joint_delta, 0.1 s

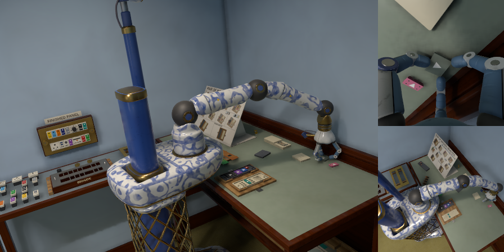R joints 15 78 -25 45 28 61 -34, 637 -263 6, 0 0 -100, 100 -2 0, 41, tips 0 -29 133, 24 14 133, -24 14 133. Torso joints 583. Base. Camera -596 -1138 760, 48 81 -34, 83 -54 -13

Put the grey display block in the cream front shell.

R500501500499500500500484t500503499i497499498m503498498
